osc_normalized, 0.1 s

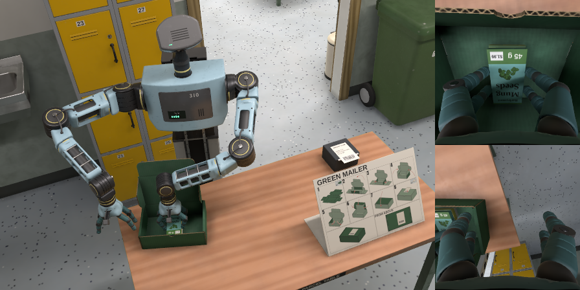R 446 -297 937, 0 0 -100, 1 -100 0, 112, tips 19 -66 131, 19 65 131, -19 66 131, -19 -66 131. L 382 -98 845, 0 0 -100, 0 -100 0, 54, tips 18 34 131, 19 -35 131, -19 -35 131, -19 35 131. Base. Camera 1525 137 2223, -76 -2 -65, 4 100 -8

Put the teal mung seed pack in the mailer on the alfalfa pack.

[0.000, 0.000, 0.000, 0.000, 0.000, 0.000, -1.00, 0.000, 0.000, 0.000, 0.000, 0.000, 0.000, 0.000, 0.000, 0.000, 0.000, 0.000, 0.000, 0.000, 0.000, 0.000, 0.000, 0.000, 0.000, -0.07, 0.000, 0.015, 0.000, 0.000, -0.015, 0.000, 0.000, -0.014, 0.000, 0.000, 0.016, 0.000, 0.000, 0.000, 0.000]
